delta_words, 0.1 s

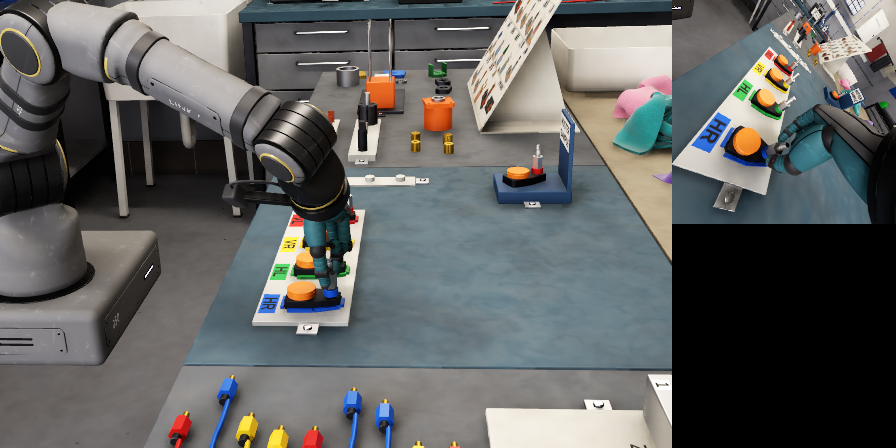R -22 423 925, 1 100 0, 34 0 94, 14, tips 13 21 104, 13 58 105, 5 37 62. Base. Camera 469, -1 37 93, 100 4 0

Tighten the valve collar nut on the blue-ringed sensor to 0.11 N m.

R left 1 down 1 ccw 28 open 1t500500500i500500500m500500500 B500500500
